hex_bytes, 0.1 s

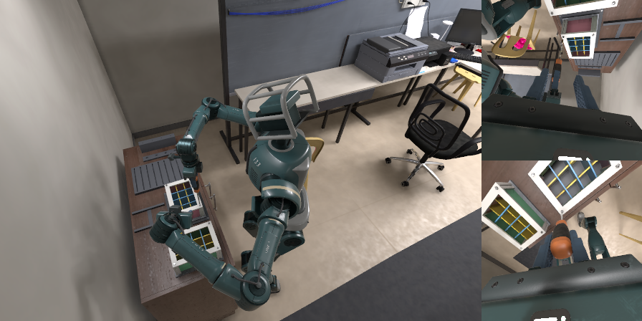R -208 886 720, 2 100 -1, 6 1 100, 29. L -219 815 513, 4 71 71, -100 0 5, 46. Base. Camera 1975, 0 72 69, 100 1 0

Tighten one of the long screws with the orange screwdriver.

8007FF8007F1803528FF680080080080080080095D800800800
